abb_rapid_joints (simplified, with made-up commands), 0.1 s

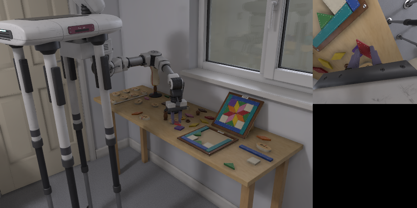R joints 7 91 102 118 95 79 -2, 419 -387 64, 0 0 -100, -84 55 0, 30. Torso joints 619. Base. Camera -738 -1277 741, 69 62 -36, 66 -75 -4
MoveAbsJ [7.0,90.9,101.8,117.6,94.6,79.3,-1.7], v10, fine, tool0;
g_MoveTo 30.2;
Set_torso [619.3];
Set_base [0.0,0.0,0.0];

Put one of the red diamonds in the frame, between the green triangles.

MoveAbsJ [17.7,89.5,100.3,103.0,92.7,80.2,-8.4], v600, fine, tool0;
g_MoveTo 27.6;
